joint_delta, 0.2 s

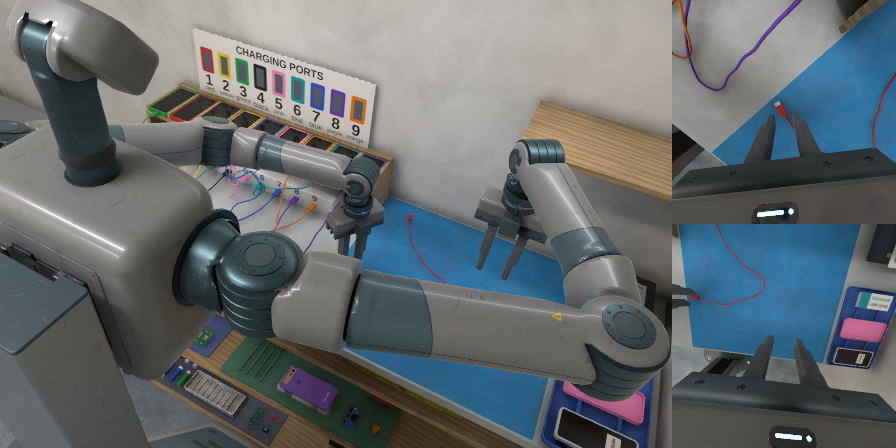R joints 93 77 -88 111 92 -94 35, 499 -492 1097, 0 0 -100, -1 -100 0, 39. L joints 68 -6 -87 77 68 -90 140, 540 -172 898, -1 0 -100, 84 -54 0, 32. Torso joints 808. Base. Camera -280 -501 1839, 66 31 -68, 47 -88 6

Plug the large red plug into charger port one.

L489502507499488496569500 B500500500
